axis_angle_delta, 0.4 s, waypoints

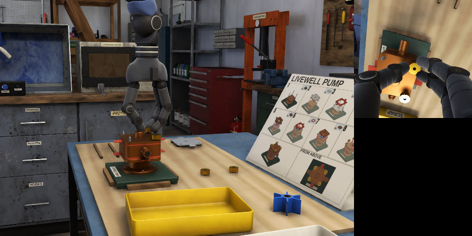R 594 59 136, 0 0 -100, 100 3 0, 12, tips 0 -18 176, 15 16 177, -15 17 177. Base. Camera 152 -927 331, 47 87 -16, 88 -47 1

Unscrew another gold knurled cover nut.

position: 0.1 0.1 0.0; rotation: 0.00 -0.01 -1.00 26.5; gripper: 1.7; thumb: 0.0 -0.3 0.0; index: 0.0 0.3 0.0; middle: 0.0 0.3 0.0
base: 0.0 0.0 0.0
